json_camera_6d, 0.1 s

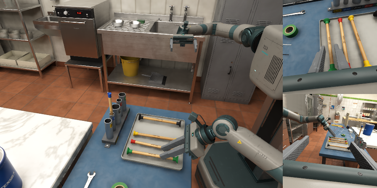R 249 -265 1117, -14 65 -75, -99 -6 13, 128. L 91 233 756, -71 48 52, 21 -56 80, 28. Camera 1534, 0 -82 -57
{"right": {"position": [0.249, -0.265, 1.117], "rotation": [-0.043, -0.761, -0.647, -0.989, -0.059, 0.134], "gripper": 0.128}, "left": {"position": [0.091, 0.233, 0.756], "rotation": [-0.677, -0.675, -0.295, 0.208, -0.559, 0.803], "gripper": 0.028}}

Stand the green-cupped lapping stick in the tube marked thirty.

{"right": {"position": [0.249, -0.265, 1.117], "rotation": [-0.042, -0.761, -0.648, -0.989, -0.060, 0.133], "gripper": 0.128}, "left": {"position": [0.077, 0.249, 0.770], "rotation": [-0.676, -0.675, -0.295, 0.207, -0.559, 0.803], "gripper": 0.028}}
